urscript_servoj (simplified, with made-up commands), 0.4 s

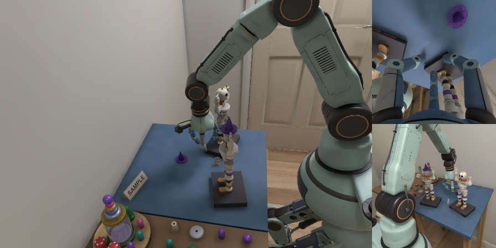R joints -1 15 115 -7 42 89, 401 -11 899, -4 -8 -100, 15 -99 8, 40, tips 0 -28 146, 24 14 146, -24 14 147. Torso joints 225. Base. Camera 241 736 1549, 23 -78 -59, -97 -23 -8
servoj([-0.0237, 0.2699, 2.0048, -0.1309, 0.7369, 1.5480])
rq_move(183)
set_thumb([0.000, -0.028, 0.146])
set_index([0.024, 0.014, 0.146])
set_middle([-0.024, 0.014, 0.147])
set_torso([0.225])
set_base([0.000, 0.000, 0.0000])

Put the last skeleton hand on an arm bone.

servoj([-0.0363, 0.2586, 2.1677, -0.1583, 0.5939, 1.8073])
set_middle([-0.023, 0.014, 0.146])
